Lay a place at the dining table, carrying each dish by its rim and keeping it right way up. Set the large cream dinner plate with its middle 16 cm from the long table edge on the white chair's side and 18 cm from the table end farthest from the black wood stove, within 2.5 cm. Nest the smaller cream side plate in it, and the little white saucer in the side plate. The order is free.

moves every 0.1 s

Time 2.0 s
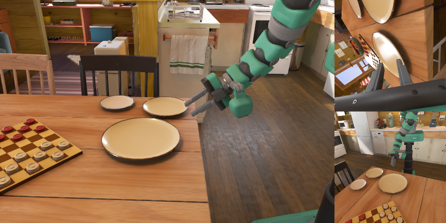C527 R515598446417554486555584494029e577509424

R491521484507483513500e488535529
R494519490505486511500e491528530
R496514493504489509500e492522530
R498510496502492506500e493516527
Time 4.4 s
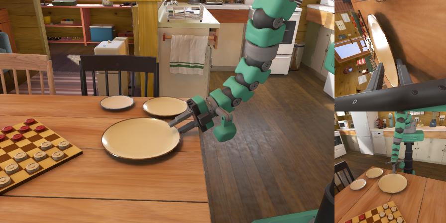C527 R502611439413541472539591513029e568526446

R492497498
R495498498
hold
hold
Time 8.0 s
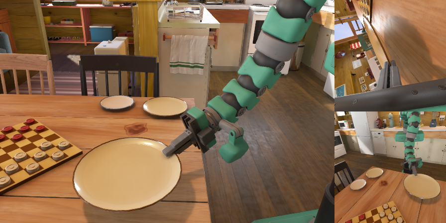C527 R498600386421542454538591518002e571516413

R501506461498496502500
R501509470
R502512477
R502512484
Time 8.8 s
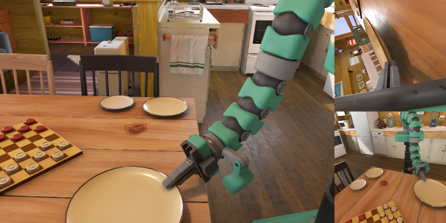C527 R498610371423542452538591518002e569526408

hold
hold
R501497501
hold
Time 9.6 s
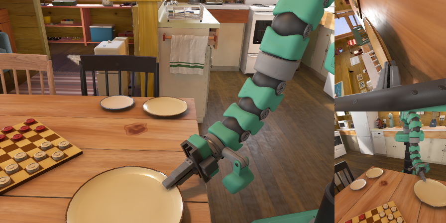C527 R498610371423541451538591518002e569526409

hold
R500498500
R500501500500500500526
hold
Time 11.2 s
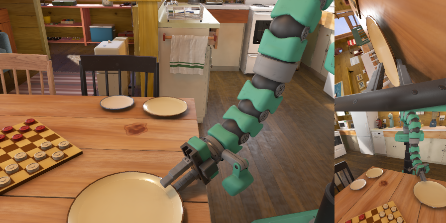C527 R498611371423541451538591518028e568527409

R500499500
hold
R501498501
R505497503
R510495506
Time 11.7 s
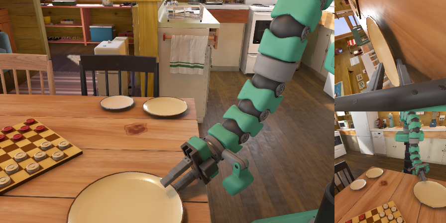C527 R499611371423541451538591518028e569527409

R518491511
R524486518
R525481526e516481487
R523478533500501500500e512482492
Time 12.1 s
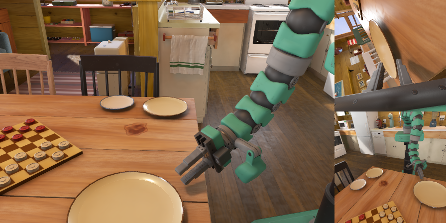C527 R508606379423541451538591518028e575521405

R518479541501503500500e510484500
R514482548501505501500e506489508
R510487552500507501500
R508493555500508501500
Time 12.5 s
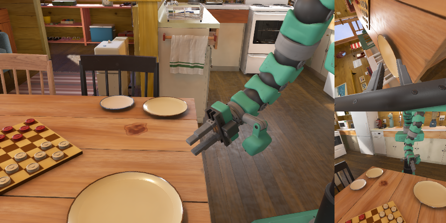C527 R515599398420542456539591516028e578515408

R507496557501509501500
R506498557501510501500
R506499558501511501500
R506500559501512501500
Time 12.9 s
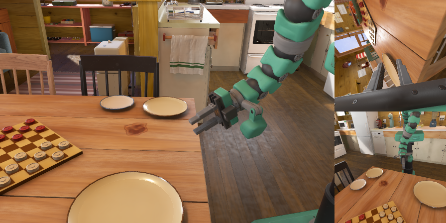C527 R518598422415541468540591512028e576516418

R506500558501512501500
R507500557501511500500
R507500558501511500500
R507500559501511501500
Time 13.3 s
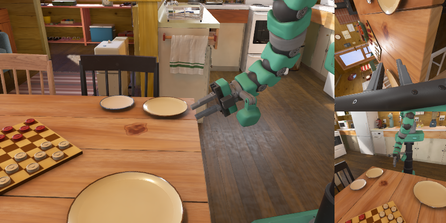C527 R520598447411541483541591507028e574517432

R506500558501510501500
R506500556500508500500e498501542
R505502555500506500500e500504547
R504505554500505501500e502505549
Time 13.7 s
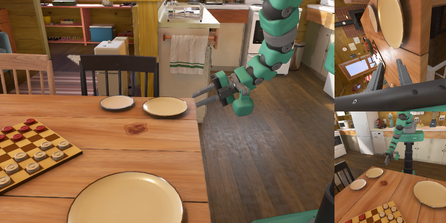C527 R523599468409541493541591502028e574519449

R502510546
R500514537500501500500
R497516525
R496516515e503511529
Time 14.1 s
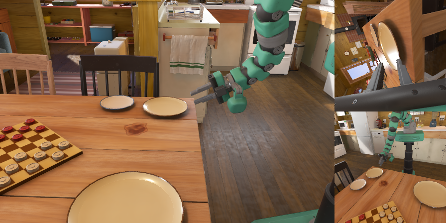C527 R523604487409541496540591501028e576523468

R496511506e499507523
R498508503e498504516
Re499503507
hold
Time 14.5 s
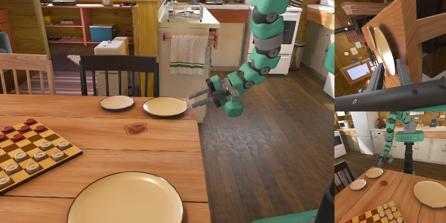C527 R521610490409540496540591501028e576526475

hold
R500499500
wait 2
R500500500
hold
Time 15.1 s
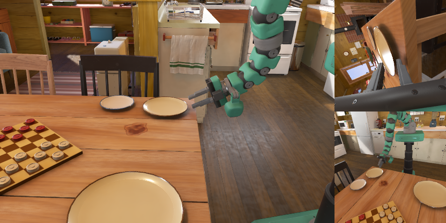C527 R521610490409541496541591501028e576526475

hold
hold
R498500500
R494501500
R490502500
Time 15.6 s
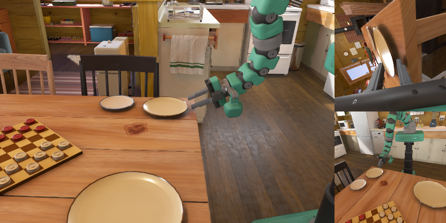C527 R521610490409541496541591501028e576526475

R486501499
R487500500
R490499500
R493499500
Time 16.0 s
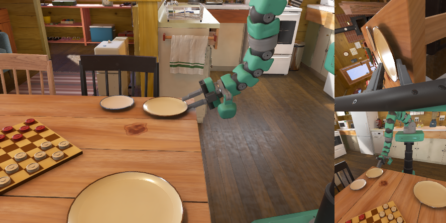C527 R515612490409541496541591501028e575526477

R495498499
hold
hold
hold
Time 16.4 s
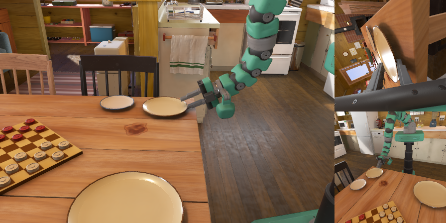C527 R514612489409541496541591502028e574526477

R500498500500500500471
hold
hold
hold
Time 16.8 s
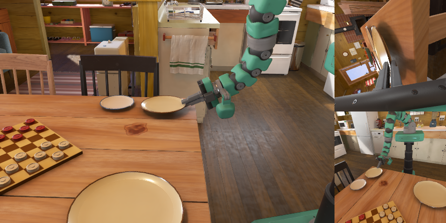C527 R514612489409541496541591502004e574526477

hold
R500498500
R500496500
R500493500
R500489500
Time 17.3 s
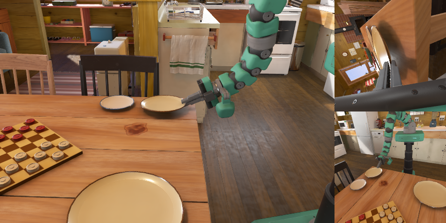C527 R514611489409542496542591502003e574525477

R500485500
R501483500
R501485500
R501490500
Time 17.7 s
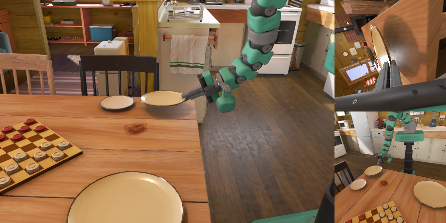C527 R514605489409542496542591502003e574520473

hold
R500497500
R500498501500500502500
hold
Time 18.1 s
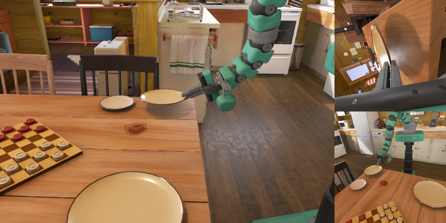C527 R513604489409541496541591502003e573520473

hold
R500496496
R500494492
R498491484
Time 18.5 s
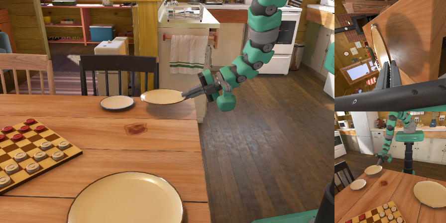C527 R513603488409541496541591502003e573519471

R497490476
R495489465501498501500
R495491457501497500500
R494492451501495500500
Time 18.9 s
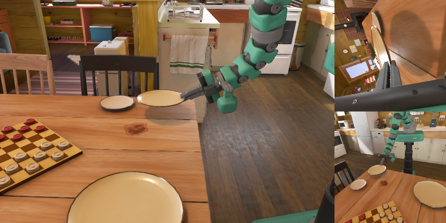C527 R511599474409541495541591503003e571517455

R492494447500494500500
R491496447500493501500
R492497445501491501500
R492497445501490500500
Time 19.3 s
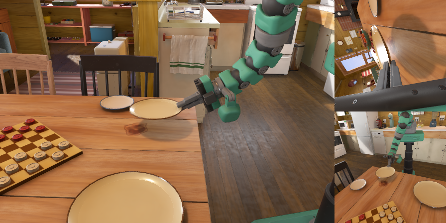C527 R507599451410542486541591508003e571516437

R491496446501490500500
R491497446501490500500
R491497446501489500500
R491495445500489500500
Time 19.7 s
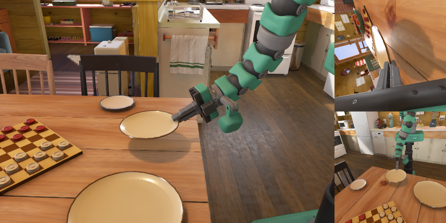C527 R503598428414544473541590516003e572514425

R491496447501490500500
R491496447501491500500e494494484
R490496447500491500500e491493487
R491497447500492500500e493497485
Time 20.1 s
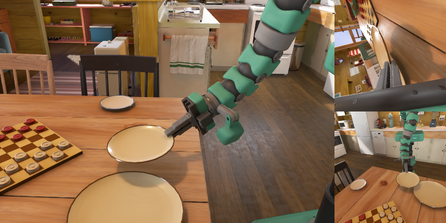C527 R498598405419546463540589523003e571511417

R492497448500493501500e498502483
R493499449500495501500
R494502452500496500500
R494505457
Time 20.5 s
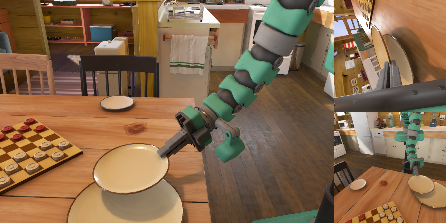C527 R495599383423547457539588527003e570512409

R495507464499499501500
R497510471
R499514478
R499514485
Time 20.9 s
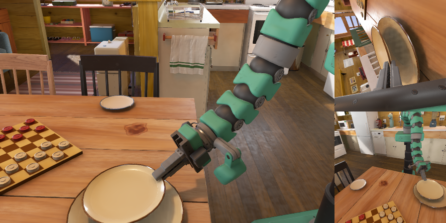C527 R493604369423547456538588527003e568519405

R499511490
R501509496
R501506499
hold
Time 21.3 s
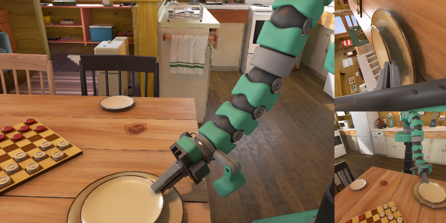C527 R492609366423547456538588527003e566523405

R500500501500500500525
hold
hold
hold
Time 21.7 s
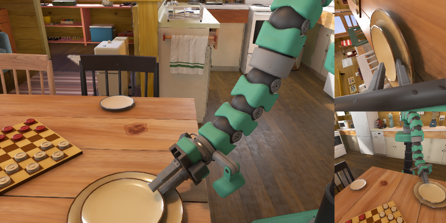C527 R492609366423547456539588528028e566524405

R501498500
hold
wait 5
R501498501
hold
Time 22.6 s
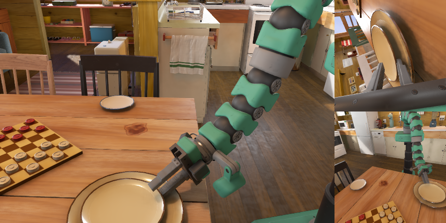C527 R492609366423547456538588527028e566523405

hold
hold
R505496502
R510493505
R518488509
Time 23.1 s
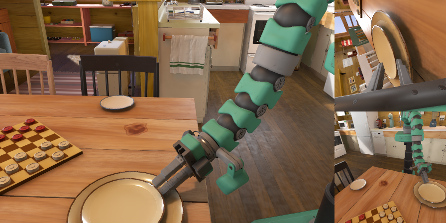C527 R495607368423547456539588527028e568522404

R522485515
R518481525
R510481536500501500500
R501485545500502500500
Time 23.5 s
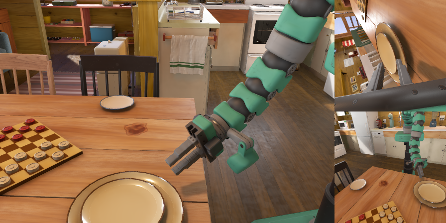C527 R501600380423547457539588527028e575514403

R493489552499504501500
R489494556499507501500
R487497557499508501500
R485498556499510501500
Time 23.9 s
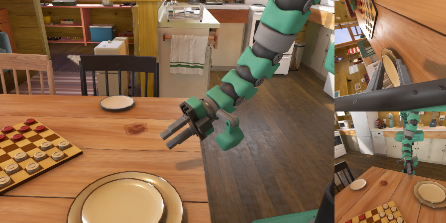C527 R497598404419546464540589522028e570512416

R484499556499511501500
R484499555500512501500
R484498558499513501500
R485499556499513502500
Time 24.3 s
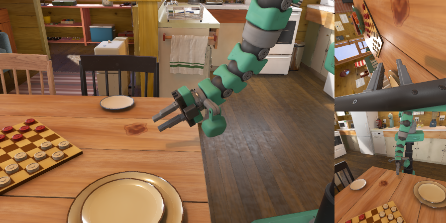C527 R490598428413544478542590514028e565512430

R484499557499514502500
R484499556499514501500
R485498556499513501500
R486499558499512501500
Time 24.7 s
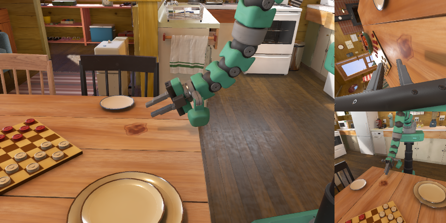C527 R483599452410542494542591504028e560514445

R486499557500512501500
R485499556500510501500
R484499554499509501500
R485502554499507501500
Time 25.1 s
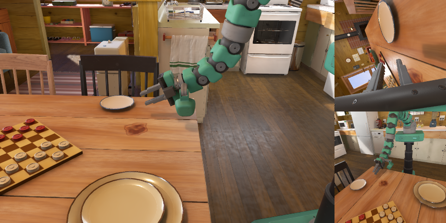C527 R477599476409541507541591497028e557516462

R485505550500505501500
R484509544
R486514534500501500500
R488516523
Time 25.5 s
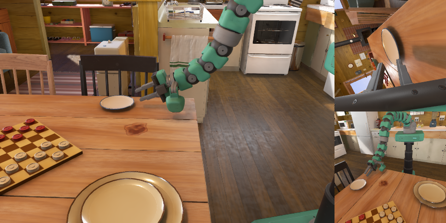C527 R470605494409541511541591496028e556523480

R492516513
R494512506
R497508501
hold
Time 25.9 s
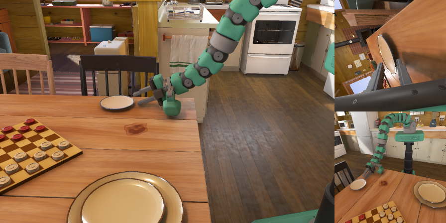C527 R468610496409541510540591496028e556530485

R500500499
hold
hold
R498499499
R496500499
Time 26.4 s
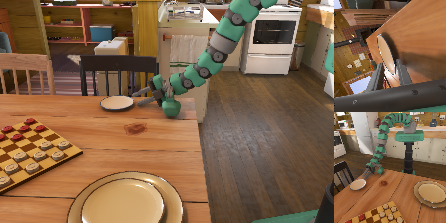C527 R467610496409541510540591496028e556531485

R492501499
R490502500
R490501501
R491500501
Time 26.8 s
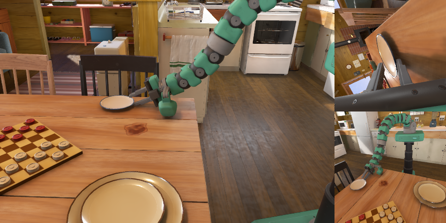C527 R463611496410542509542591495028e555533486

R492499501
R495499500
hold
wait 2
R499498500501501502471
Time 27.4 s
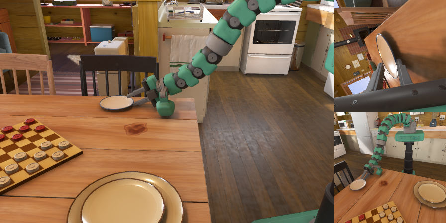C527 R462611496410542509542591495028e555533486

hold
hold
hold
hold
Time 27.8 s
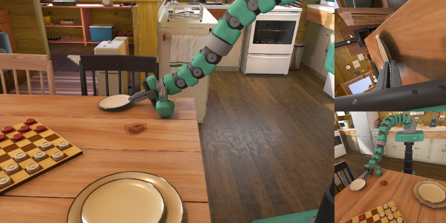C527 R462611496410542509542591495004e554533486

hold
R500497500
R500494500
R499489500
R500484500
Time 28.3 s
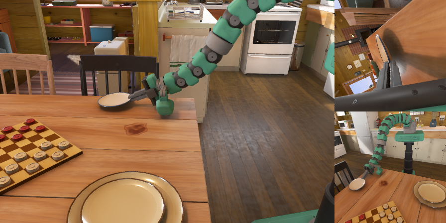C527 R461608496409541510541591496004e554532485

R500483501
R500485500
R501490500
hold
